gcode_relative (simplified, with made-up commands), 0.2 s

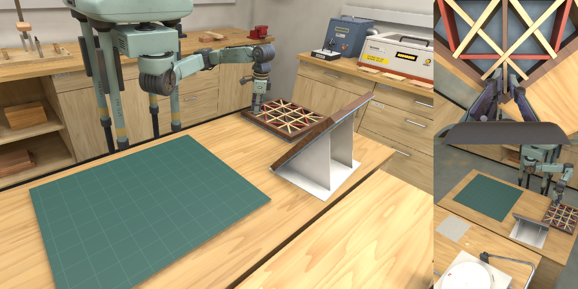R 425 370 44, 0 1 -100, 73 -69 0, 12. Base. Camera 1146 -441 548, -65 53 -55, 61 79 4

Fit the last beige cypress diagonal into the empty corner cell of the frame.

G91 G1 X0.1 Y0.0 Z5.1 A0.0 B0.0 C0.0 S12.4
